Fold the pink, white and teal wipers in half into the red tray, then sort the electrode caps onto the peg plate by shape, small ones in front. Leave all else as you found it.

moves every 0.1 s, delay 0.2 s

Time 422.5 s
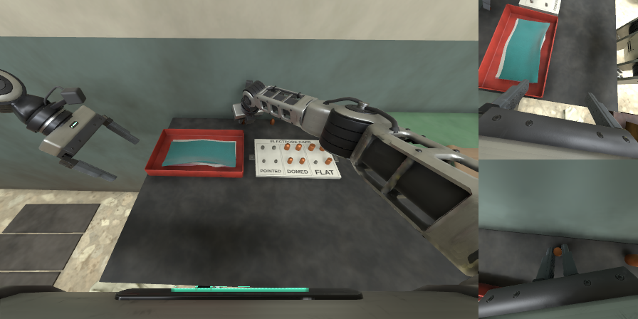C552 R505608393484586549595500530015e553545307 L430576314557582498495500400109e374524247 E500552

R500478500
R501475499
R503476497
R512480490500502500500
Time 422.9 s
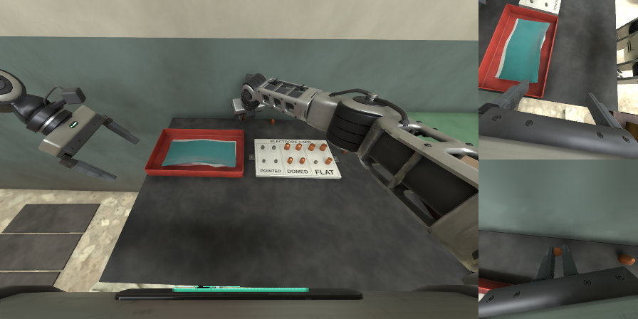C552 R505599392484586549595500530015e557540309 L430576314557582498495500400109e374524247 E500552

R521487481500503500500
R530494474500504500500
R535499470499505500500e550495490
R537501467499506500500
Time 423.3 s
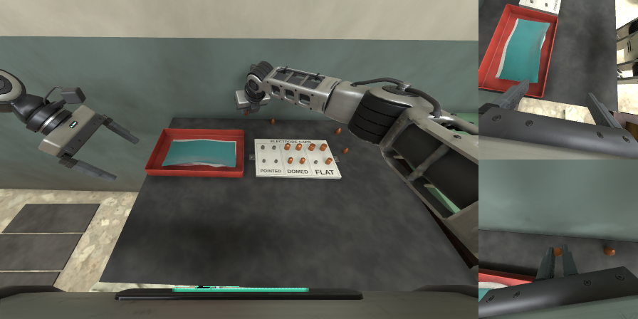C552 R513592386486585550596500527015e572537308 L430576314557582498495500400109e374524247 E500552

R537501466499506500500
R537501466499505500500
R538501467499505500500
R538501467500505500500
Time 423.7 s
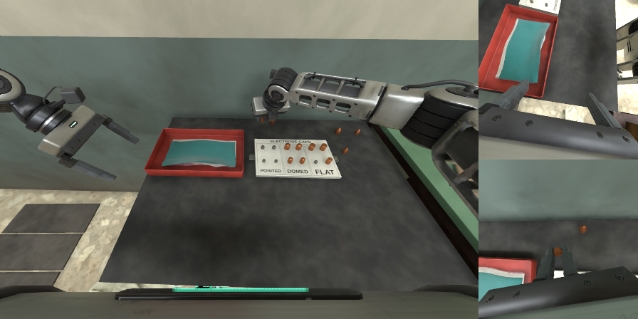C552 R528592372490586551598500519015e592536302 L430576314557582498495500400109e374524247 E500552

R537501466500505500500
R537501466499506500500e534494473
R537501467499506500500
R537501467500505499500
